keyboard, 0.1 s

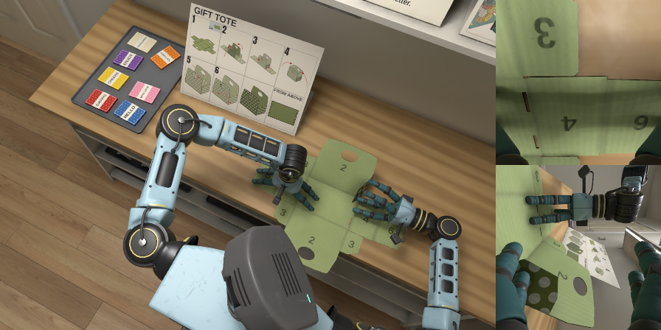R 338 1030 381, -90 3 44, -3 -100 2, 112, tips 19 -66 131, 19 66 131, -19 66 131, -19 -66 131. L 127 1134 437, 0 100 0, -89 0 46, 112, tips 19 94 113, 19 -95 113, -19 -95 112, -19 97 110. Base. Camera 1929, 1 91 42, 100 -1 0

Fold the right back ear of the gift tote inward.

R> a2 r1 s20
